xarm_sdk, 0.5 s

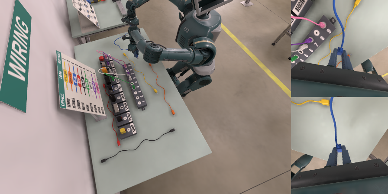R 511 -232 928, 5 8 -100, 83 -56 0, 15. L 460 48 936, 2 -2 -100, -56 -83 0, 15. Base. Camera 320 851 1740, 6 -47 -88, -100 -4 -5
right.set_servo_cartesian([511.1, -232.2, 928.0, 180.0, -5.3, 56.0])
right.set_gripper_position(116)
left.set_servo_cartesian([460.2, 47.7, 935.7, 179.9, -1.5, -34.2])
left.set_gripper_position(116)
base.move(0.0, 0.0, 0.0)

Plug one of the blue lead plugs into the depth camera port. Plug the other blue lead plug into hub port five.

right.set_servo_cartesian([499.4, -214.0, 938.9, 180.5, -19.3, 39.1])
right.set_gripper_position(0)
left.set_servo_cartesian([469.7, 42.7, 947.9, 179.9, -15.3, -24.0])
left.set_gripper_position(0)
